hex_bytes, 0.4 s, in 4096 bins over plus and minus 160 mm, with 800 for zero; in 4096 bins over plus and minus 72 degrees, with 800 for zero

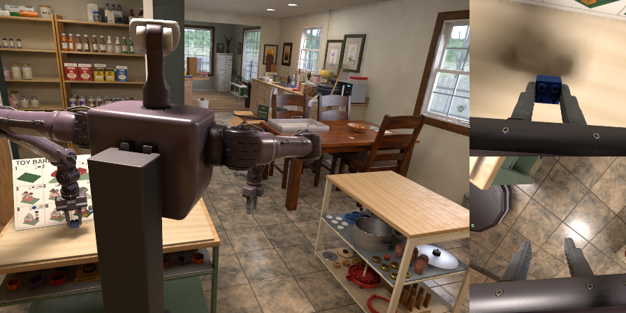R 110 665 1211, 0 100 0, 51 0 86, 44. L -620 716 1118, 1 100 0, 90 -1 44, 30. Base. Camera 789, 2 33 94, 100 -5 0

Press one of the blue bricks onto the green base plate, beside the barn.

80A8108098008008009AC93489E7BE7FE800873FF8800800800
